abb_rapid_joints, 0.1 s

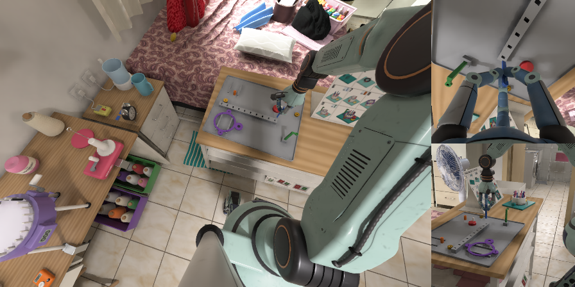R joints -2 30 100 0 42 7, 494 21 119, 0 1 -100, 100 -9 0, 2, tips 0 -8 146, 9 5 146, -8 4 147. Torso joints 280. Base. Camera 26 225 704, 35 10 -93, 26 -96 0
MoveAbsJ [-2.2,29.7,100.3,0.2,42.2,7.2], vmax, fine, tool0;
g_MoveTo 2.2;
Set_thumb [0.0,-8.0,146.3];
Set_index [8.8,4.6,146.3];
Set_middle [-8.2,4.4,146.5];
Set_torso [280.0];
Set_base [0.0,0.0,0.0];

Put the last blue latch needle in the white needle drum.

MoveAbsJ [-2.1,28.3,100.0,0.2,44.0,7.0], vmax, fine, tool0;
g_MoveTo 0.0;
Set_thumb [0.0,-4.5,144.6];
Set_index [2.9,2.4,143.4];
Set_middle [-1.8,1.3,142.9];
